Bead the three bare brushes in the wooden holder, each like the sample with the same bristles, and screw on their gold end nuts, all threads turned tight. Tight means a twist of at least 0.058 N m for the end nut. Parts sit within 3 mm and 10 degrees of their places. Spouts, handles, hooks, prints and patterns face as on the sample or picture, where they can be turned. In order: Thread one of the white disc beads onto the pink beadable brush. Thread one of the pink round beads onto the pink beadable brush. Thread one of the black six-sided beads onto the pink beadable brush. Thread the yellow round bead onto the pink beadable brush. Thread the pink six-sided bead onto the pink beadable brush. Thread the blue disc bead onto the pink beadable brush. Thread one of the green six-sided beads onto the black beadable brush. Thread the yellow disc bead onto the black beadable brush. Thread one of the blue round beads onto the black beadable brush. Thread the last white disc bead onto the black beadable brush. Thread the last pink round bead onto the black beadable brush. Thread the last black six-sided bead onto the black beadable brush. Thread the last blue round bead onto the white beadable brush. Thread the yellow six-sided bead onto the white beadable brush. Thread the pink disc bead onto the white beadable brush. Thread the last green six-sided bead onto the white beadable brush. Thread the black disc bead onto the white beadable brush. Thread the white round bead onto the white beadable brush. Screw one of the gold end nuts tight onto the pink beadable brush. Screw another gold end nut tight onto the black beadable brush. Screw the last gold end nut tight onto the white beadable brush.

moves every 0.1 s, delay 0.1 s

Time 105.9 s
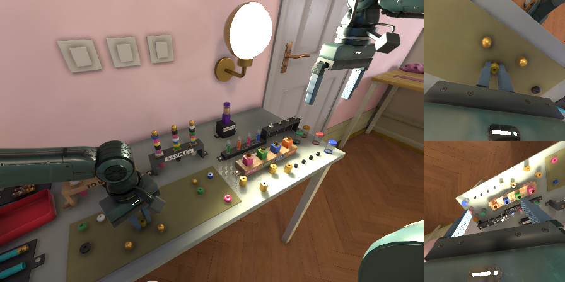C536 R577546357500600500404500472110e604500288 L455611309500600500430500429017e393533275

hold
L500491500
L499482501500501500500
L496468507500503500500e498482495
L491460514500505500500
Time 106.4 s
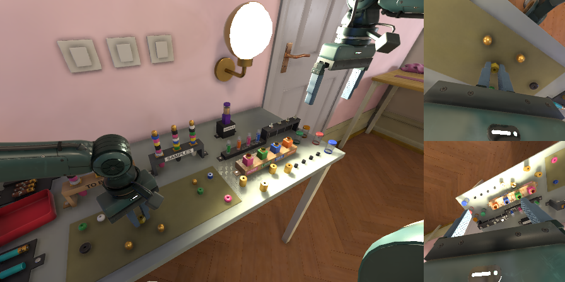C536 R577546357500600500404500472110e605500288 L455604310500600500429500430017e392530274

L485457524500506500500
L481459531499507500500
L479460534499507500500
L478460534500508500500
